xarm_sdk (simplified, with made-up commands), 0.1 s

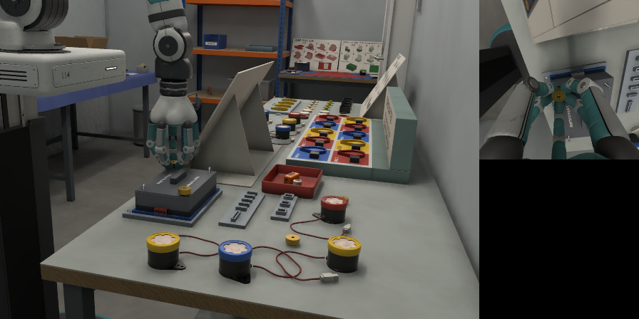R 370 31 871, 0 0 -100, 43 -90 0, 19, tips 0 -18 145, 17 -6 145, 10 14 146, -10 14 146, -17 -6 145. Base. Camera 758 -904 1168, -24 93 -28, 97 26 4
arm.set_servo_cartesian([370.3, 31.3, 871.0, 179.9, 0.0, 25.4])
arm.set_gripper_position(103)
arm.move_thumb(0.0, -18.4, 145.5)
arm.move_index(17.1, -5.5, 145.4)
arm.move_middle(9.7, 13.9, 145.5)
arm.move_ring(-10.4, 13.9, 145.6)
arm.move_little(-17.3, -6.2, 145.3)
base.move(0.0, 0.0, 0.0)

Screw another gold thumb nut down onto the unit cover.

arm.set_servo_cartesian([370.0, 30.6, 872.2, 179.9, 0.1, 16.4])
arm.set_gripper_position(94)
arm.move_thumb(0.0, -19.3, 145.5)
arm.move_index(18.1, -5.5, 145.4)
arm.move_middle(9.8, 14.9, 145.5)
arm.move_ring(-10.4, 14.9, 145.6)
arm.move_little(-18.2, -6.3, 145.3)
